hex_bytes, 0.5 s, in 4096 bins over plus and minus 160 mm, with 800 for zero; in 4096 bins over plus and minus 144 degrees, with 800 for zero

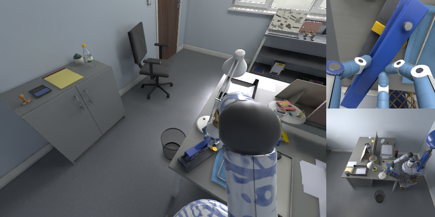R 244 646 387, -6 100 2, 54 4 -84, 18, tips 0 -24 147, 8 11 142, -8 10 141. Base. Head 31 46. Camera 764, 0 72 70, 100 0 0

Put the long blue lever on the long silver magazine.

7F98358338008117FEFB6800800800800800800800800800800800800800800
